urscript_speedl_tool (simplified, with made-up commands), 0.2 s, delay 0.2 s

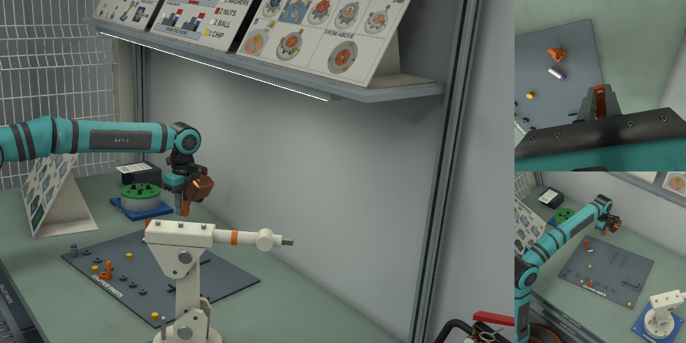R -193 699 1634, 0 100 0, 69 0 73, 17. Base. Camera 797, 1 33 94, 100 -4 0

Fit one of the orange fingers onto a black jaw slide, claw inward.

speedl(in_tool([0.254, 0.061, -0.016, 0.00, 0.02, -0.29]), a=5)
rq_move(254)
set_base([0.000, 0.000, 0.00])
